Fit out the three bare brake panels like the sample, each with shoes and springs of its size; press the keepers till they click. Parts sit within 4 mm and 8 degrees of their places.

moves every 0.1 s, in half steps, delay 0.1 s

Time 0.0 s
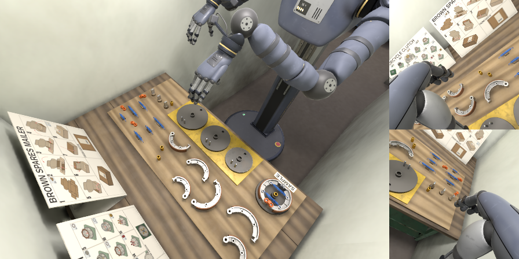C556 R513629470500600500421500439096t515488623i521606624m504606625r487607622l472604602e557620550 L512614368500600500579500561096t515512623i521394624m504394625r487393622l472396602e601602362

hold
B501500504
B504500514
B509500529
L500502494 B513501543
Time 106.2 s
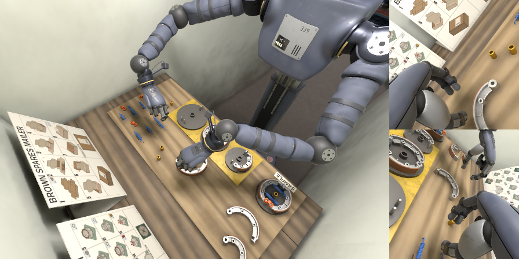C556 R468667378500599487551488415036t515521624i524572625m507573626r490541566l479539559e485608474 L501671324494600494596507526036t515479624i523428625m506428626r490460566l478461559e606633319

R552506398506554500500 L539494474498550505500
R550506398506552500500e502516424 L541494473498550505500
R550506398506554498500e512530416 L544494470500550504500
R551506396506556498500 L549496466500550504500
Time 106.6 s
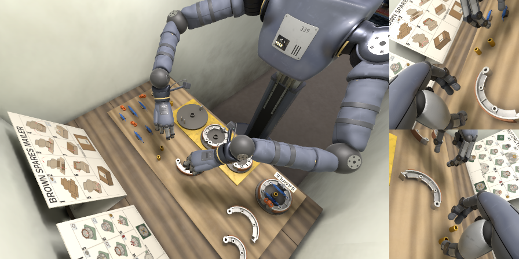C556 R479669357497600492514493401036t515521624i524572625m507573626r490541566l479539559e484610461 L508669319489599495599510489036t515479624i523428625m506428626r490460566l478461559e617628310

R549512397506556498500 L551496460500550504500
R547520400506554498500 L552492458500550504500
R541534413503550497500 L553492455500552504500
R531546432503546497500 L557494454501552504500
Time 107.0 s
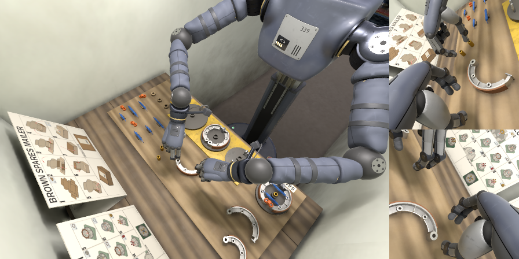C556 R489671335498600498474497404036t515521624i524572625m507573626r490541566l479539559e490617440 L519668310485599499588513454036t515479624i523428625m506428626r490460566l478461559e625622304

R517548461504532499500 L561494452501552504500
R507544484503520501500 L562494450502552506500
R499528498 L562492445502552506500
L566492444501552504500
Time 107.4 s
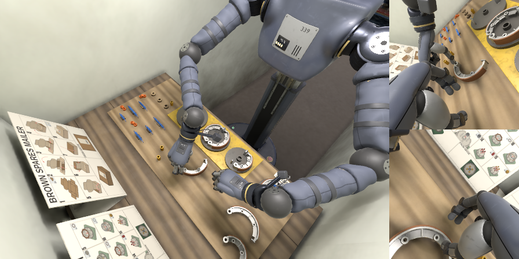C556 R494681325500600500451500413036t515521624i524572625m507573626r490541566l479539559e499623427 L532666300482598507564517425036t515479624i523428625m506428626r490460566l478461559e627620302

L562494445501548504500
R500500500500500500500 L557496449503542501500
L547498460502532499500
L534498472500524500500
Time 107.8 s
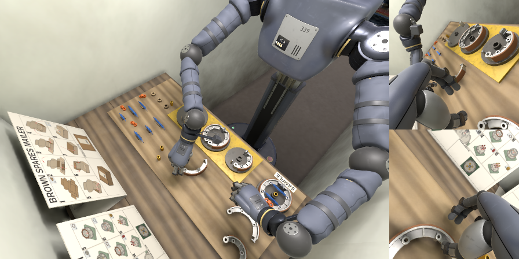C556 R494682325500600500450500414036t515521624i524572625m507573626r490541566l479539559e500624427 L545665288481597515534521408036t515479624i523428625m506428626r490460566l478461559e622615301

L518498484500514500500
hold
hold
R503516501
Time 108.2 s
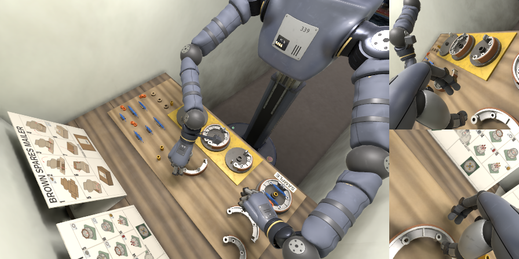C556 R494682325500600500450500414036t515521624i524572625m507573626r490541566l479539559e500624427 L549664284482597518523522405036t515479624i523428625m506428626r490460566l478461559e618613300

R504534500500498500500 L500500500
R505542502
R501538502e509508496
R501532502499500498500
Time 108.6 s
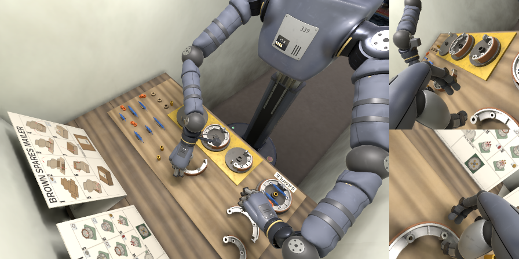C556 R494688325500600500451500413036t515521624i524572625m507573626r490541566l479539559e502626426 L549664284483597518523521405036t515479624i523428625m506428626r490460566l478461559e618613301

R500522500
R501514502
R500504500
R500500500
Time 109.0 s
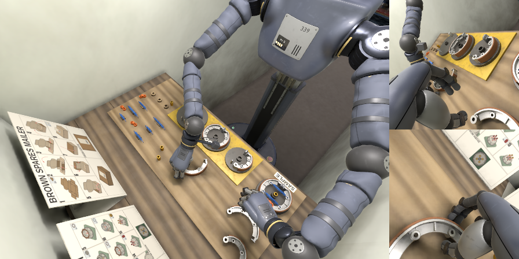C556 R494693325501600500451500413036t515521624i524572625m507573626r490541566l479539559e503627426 L549664284483597517523521405036t515479624i523428625m506428626r490460566l478461559e618613301

hold
Rt500505500i500496500m500495500
Rt500506500i500495500m500494500
Ri500495500
Rt500505500i500495500m500494500
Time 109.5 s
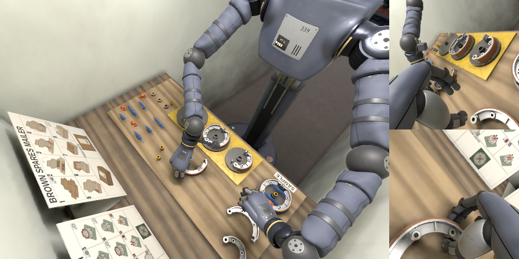C556 R494693325501600500451500413029t515525624i524569625m507569626r490541566l479539559e503627426 L549664284483597517523521405036t515479624i523428625m506428626r490460566l478461559e618613301

Rt500504500i500495500m500494500
Rt500504500i500495500m500494500
Rt500499500i500495500m500499499
Rt501505498i500498499m499497498
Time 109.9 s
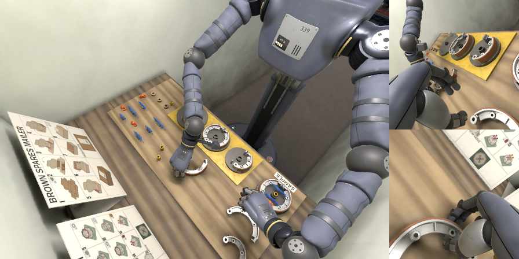C556 R494693325501600500451500413020t515528625i524564626m507564626r490541566l479539559e503627426 L549664284483597517523521405036t515479624i523428625m506428626r490460566l478461559e618613301

Rt501515496i499495498m499493497r500500498l500500498
Rt502523492i499492496m499490496r500500497l501500497
R500496500t502524492i498490497m500489496
R500478500500498500500r500500497l501501497
R501454502500494500500i498489497r500500497
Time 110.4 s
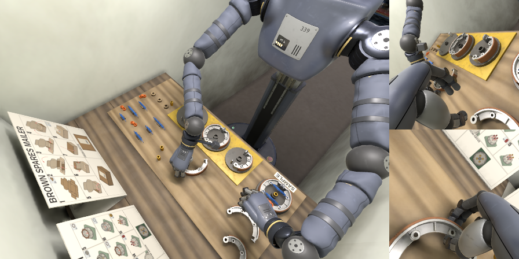C556 R494693325501600500451500413017t515530624i524563625m506562625r490540564l479539557e503627426 L549664284483597517523521405036t515479624i523428625m506428626r490460566l478461559e618613301

R503428512500486500500l500500498
R505412528500478500500r500500497l500500498
R511416554500474500500e448462559
R514432578500472500500r500501497l500501498e447462579 L501500502
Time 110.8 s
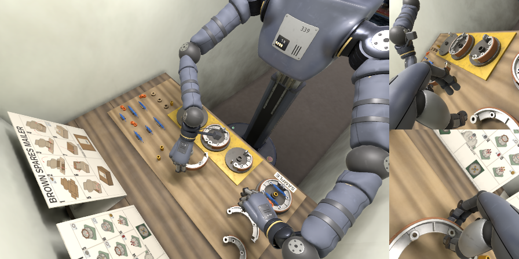C556 R495680328500600500459500409017t515530624i523563625m507562625r490540560l479540554e497623431 L549664284483597518523521405036t515479624i523428625m506428626r490460566l478461559e618613301

R516458599502470499500
R519478609502470499500
R521492612501470497500r499501498l500501499
R521498612501470497500
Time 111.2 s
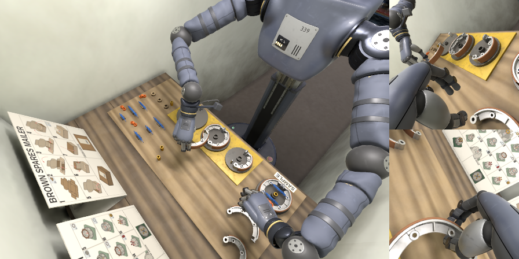C556 R498670347499600500479500402017t515530624i523563625m507562625r490541558l479541552e488617450 L549664284483597518523521405036t515479624i523428625m506428626r490460566l478461559e618613301

R519502613502470499500
R520506610502470499500
R518516600499474498500
R515526582499478498500
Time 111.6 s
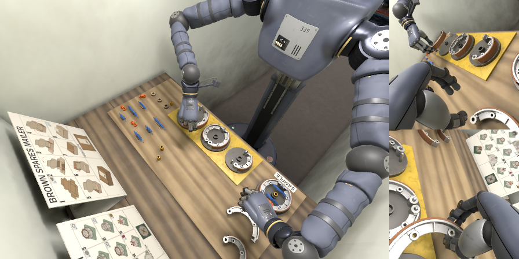C556 R503670371499600500501500400017t515530624i523563625m507562625r490542556l478541551e486611473 L549664284483597518523521405036t515479624i523428625m506428626r490460566l478461559e618613301

R509534550502484499500
R504536522502490499500
R500524506
R500508500
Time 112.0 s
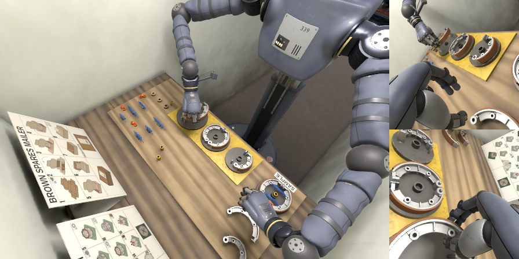C556 R505676383499600500514500401017t515530624i523563625m507562625r490542556l478541551e488610483 L549664284483597517523521405036t515479624i523428625m506428626r490460566l478461559e618613301

R500500500502500499500
hold
hold
hold
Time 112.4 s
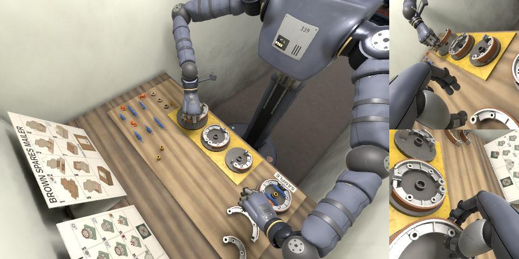C556 R505677383500600500514500401017t515530624i523563625m507562625r490542556l478541551e488610483 L549664284483597517523521405036t515479624i523428625m506428626r490460566l478461559e618613301

R500498500500500496500
R499498498500498494500
R497500499500498494500
R499500498500498494500
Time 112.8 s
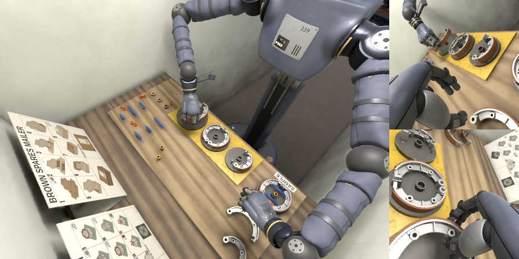C556 R505677383503600500515500401017t515530624i523563625m507562625r490542556l478541551e488610483 L549664284483597517523521405036t515479624i523428625m506428626r490460566l478461559e618613301

R500502500500500496500e497494497
R500504500e497494497
R501506502
R500506500
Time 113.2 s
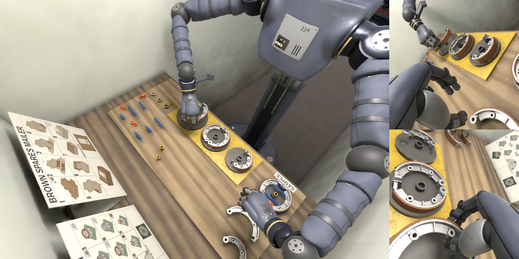C556 R505678383505600500515499401017t515530624i523563625m507562625r490542556l478541551e488609482 L549664284483597517523521405036t515479624i523428625m506428626r490460566l478461559e618613301

R500508500
R500508500
hold
hold
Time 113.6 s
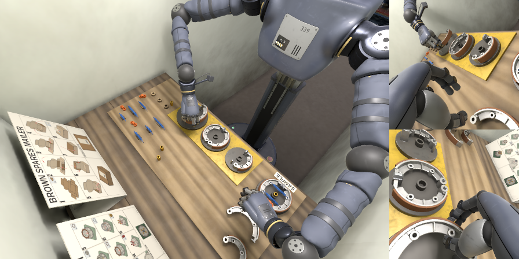C556 R505680383505600500515499401017t515530624i523563625m507562625r490542556l478541551e488609482 L549664284483597517523521405036t515479624i523428625m506428626r490460566l478461559e618613301

hold
R503500501
R503500501502500499500
hold
R500500500
R500502500
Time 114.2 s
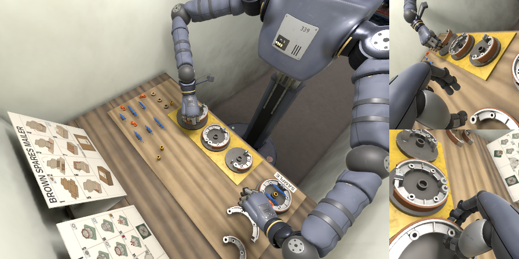C556 R505680383505600501515500401017t515530624i523563625m507562625r490542556l478541551e488610482 L549664284483597517523521405036t515479624i523428625m506428626r490460566l478461559e618613301

R502504499
R502504499
R501504502
R501504502
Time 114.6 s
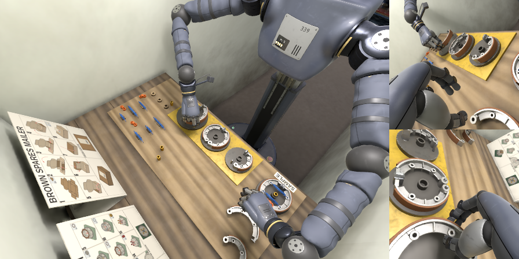C556 R505681383506600501515500401017t515530624i523563625m507562625r490542556l478541551e488610481 L549664284483597517523521405036t515479624i523428625m506428626r490460566l478461559e618613301

R500504500
R500502500
hold
Ri499489496m499491496r500501499l500500499
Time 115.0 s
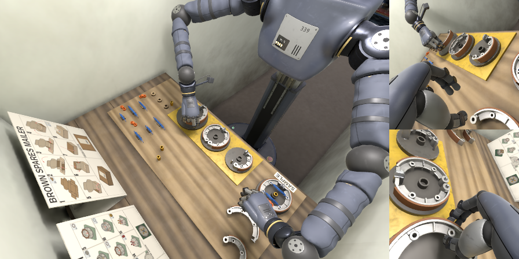C556 R505682383505600501515500401017t515530624i523562625m507562625r490542556l478541551e488611481 L549664284483597517523521405036t515479624i523428625m506428626r490460566l478461559e618613301

hold
hold
R500500500
R499500498
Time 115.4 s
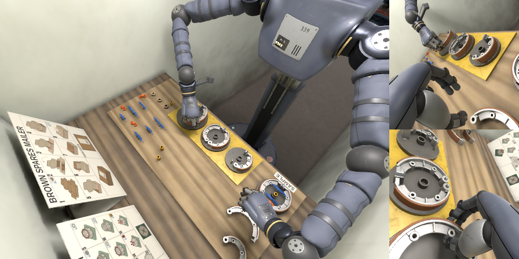C556 R505682383505600501515500401017t515530624i524562625m506562625r490543556l478541551e488611481 L549664284483597517523521405036t515479624i523428625m506428626r490460566l478461559e618613301

R499502498501500497500
R500504500
R500508500
R500510500
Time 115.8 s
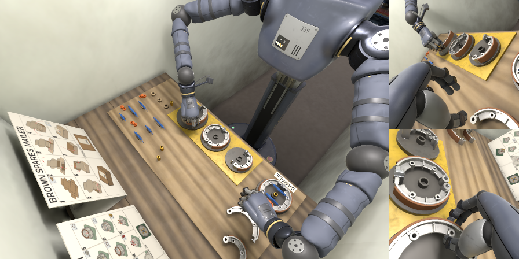C556 R505683383507600501515500401017t515530624i524562625m506562625r490543556l478541551e488611481 L549664284483597517523521405036t515479624i523428625m506428626r490460566l478461559e618613301

R500510500
R502510499
R502510499
R500510500
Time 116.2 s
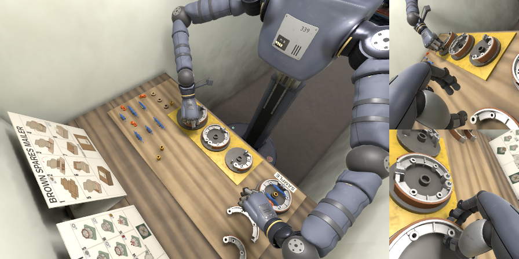C556 R505686383507600501515500401017t515530624i524562625m506562625r490543556l478541551e488612481 L549664284483597517523521405036t515479624i523428625m506428626r490460566l478461559e618613301

R500510500
R500508500
R501508502500498500500
R501506502500496500500
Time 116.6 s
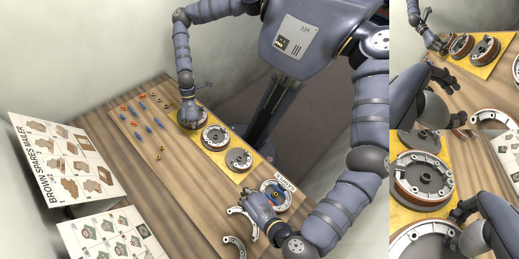C556 R505688383507600501515500401017t515530624i524562625m506562625r490543556l478541551e489613480 L549664284483597517523521405036t515479624i523428625m506428626r490460566l478461559e618613301

R501504502500494500500
R501500502500494500500m500491498
R501500504500494500500
hold
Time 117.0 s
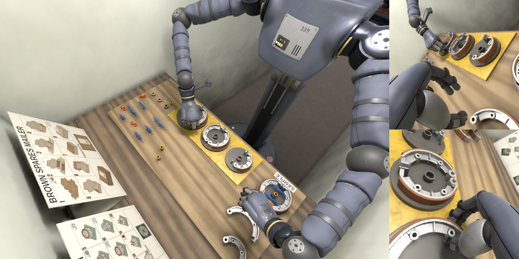C556 R505688383506600501519500402017t515530624i524562625m507562625r490543556l478541551e489613480 L549664284483597517523521405036t515479624i523428625m506428626r490460566l478461559e618613301

hold
Rt502517494i498492497m499493497
Rt500506498i499497499m500498499
R500502500500500500500t500499500i500501500m500501500
Rt500498500i501502500m500502500
Rt500497500i500503500m500503500
Rt500496500i500504500m500504500
Rt500495500i500505500m500506500r500499504l501499503
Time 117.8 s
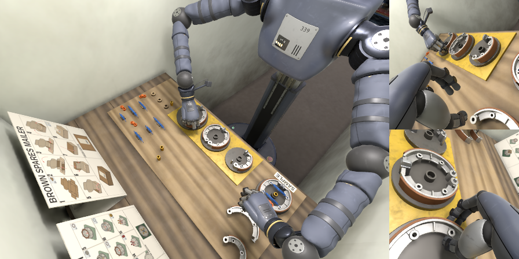C556 R505689383506600501520500402022t515527624i524565625m507564626r490543556l478541551e489613480 L549664284483597517523521405036t515479624i523428625m506428626r490460566l478461559e618613301

Rt500497500l500499503
Rt500499500i500502500r500498507l501498506
Rr500500504l500499503
Rr500500504
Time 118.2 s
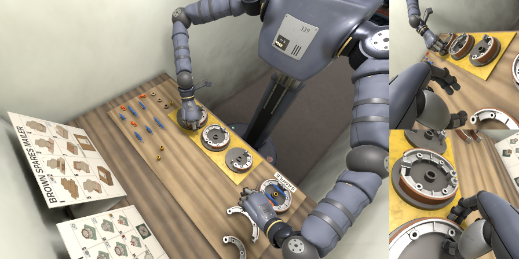C556 R505689383506600501520500402031t515523624i524570625m507570626r490541560l478540554e489613480 L549664284483597517523521405036t515479624i523428625m506428626r490460566l478461559e618613301

Rr500500502l500500502
R500498500r500500502
R501490502r500500502
R501480502l501500502
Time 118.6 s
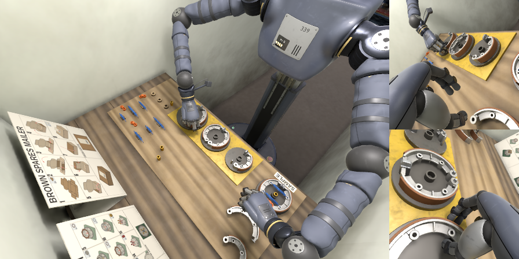C556 R505688383506600501520500402031t515524624i524570625m507570626r490541564l478539558e489613480 L549664284483597517523521405036t515479624i523428625m506428626r490460566l478461559e618613301

R500470500r500499501
R500464500r500499501
R498460501498496501500
R494458502498492501500
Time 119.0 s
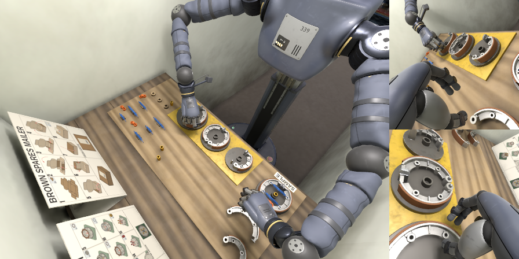C556 R505682383506600501520500402031t515524624i524570625m507570626r490540566l479539559e488610481 L549664284483597517523521405036t515479624i523428625m506428626r490460566l478461559e618613301

R475454514496480501500
R453450527493468503500
R431458538491462504500
R420472542488460503500
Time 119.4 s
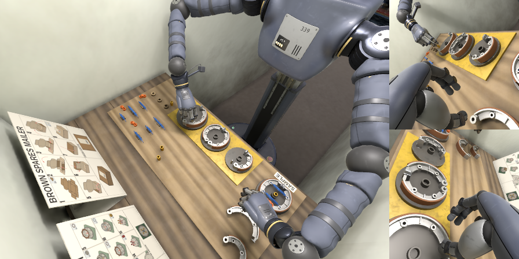C556 R498672387504600498537497407031t515524624i524570625m507570626r490540566l479539559e487604485 L549664284483597518523521405036t515479624i523428625m506428626r490460566l478461559e618613301

R416482544488458503500
R416488544487458501500
R414490545487458501500
R414490545487458501500e491502478
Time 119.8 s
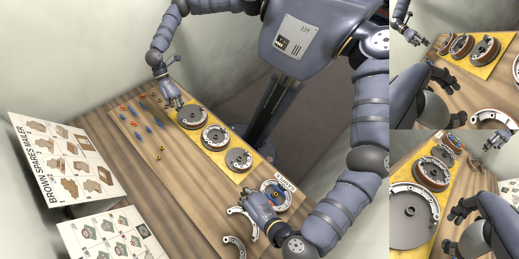C556 R480668397505599490563489423031t515524624i524570625m507570626r490540566l479539559e488602489 L549664284483597517523521405036t515479624i523428625m506428626r490460566l478461559e618613301

R413490545488458498500e487502462
R414492545490458497500e486506448
R421494540491462499500e485506441
R432494533493466498500e487504434
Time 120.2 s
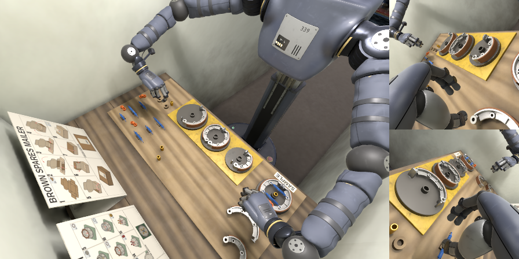C556 R462666407510598483583482447031t515524624i524570625m507570626r490540566l479539559e486603482 L549664284483597517523521405036t515479624i523428625m506428626r490460566l478461559e618613301

R448494527495474498500e489500440
R464496518497482499500
R480500510500490500500
R494500502501496502500
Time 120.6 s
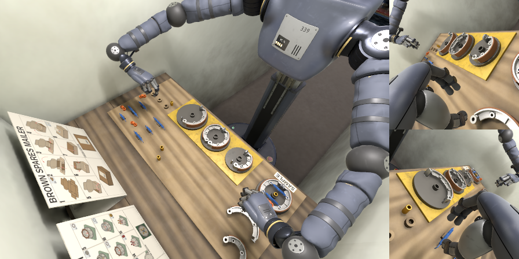C556 R452665412515597481590479462031t515524624i524570625m507570626r490540566l479539559e483604470 L549664284483597517523521405036t515479624i523428625m506428626r490460566l478461559e618613301

hold
R501500502
hold
hold
L497500503499496498500
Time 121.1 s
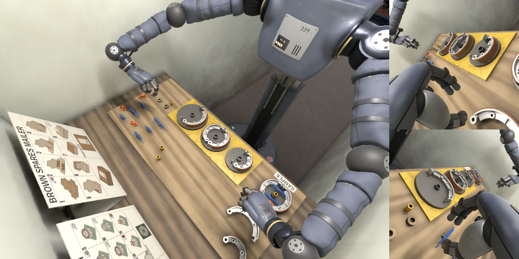C556 R452665412514597481591479463031t515524624i524570625m507570626r490540566l479539559e483603469 L549664284483597517523521405036t515479624i523428625m506428626r490460566l478461559e618613301

L494502507499490498500
L493502509497488499500e520502496
L495502509497490499500
L498500505
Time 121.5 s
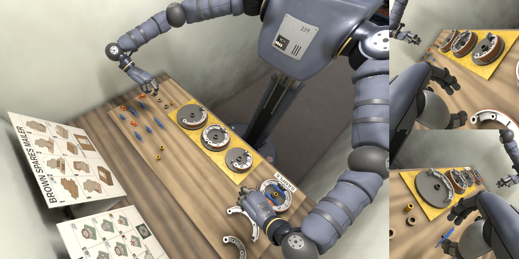C556 R452665412514597481591479463031t515524624i524570625m507570626r490540566l479539559e483603469 L548665285483597516529520406036t515479624i523428625m506428626r490460566l478461559e621613300

hold
hold
hold
L500500500
Le495516509
